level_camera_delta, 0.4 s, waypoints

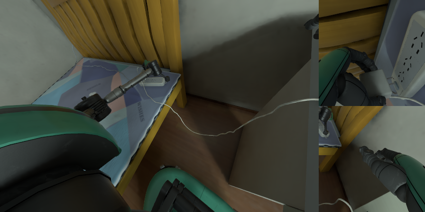R 235 156 126, -5 98 21, -22 -22 95, 23, tips 68 88 86, 31 122 114, 5 130 121, -20 123 115, -44 104 100. L -241 451 585, -79 59 20, -25 0 -97, 47, tips 16 -14 124, 25 -75 125, 9 -76 125, -10 -43 56, -22 -42 51. Base. Head 39 35. Camera 1011, -25 81 54, 96 29 0

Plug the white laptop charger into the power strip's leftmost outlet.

R500500500t500500500m500500500r500500500l500499500 L498514501500500500485t507436466i496533489m496530488r500500500l500500500 B500500500
